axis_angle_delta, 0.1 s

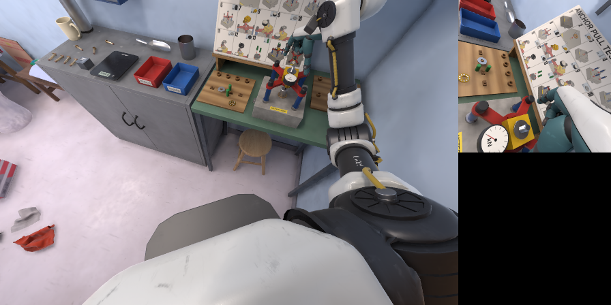R 531 -414 1039, 1 -7 -100, 99 16 0, 72, tips 15 -12 123, 15 105 124, 7 43 74, -10 40 66, -21 39 60. Base. Camera 88 -26 1384, 44 -16 -89, -30 -95 2

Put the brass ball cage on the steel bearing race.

position: 0.5 1.3 0.2; rotation: 0.48 -0.09 -0.87 1.1; gripper: 6.9; thumb: 0.0 0.3 0.1; index: 0.0 -0.5 0.1; middle: 0.0 0.0 0.0; ring: 0.0 0.0 0.0; little: 0.0 0.0 0.0
base: 0.0 0.0 0.0
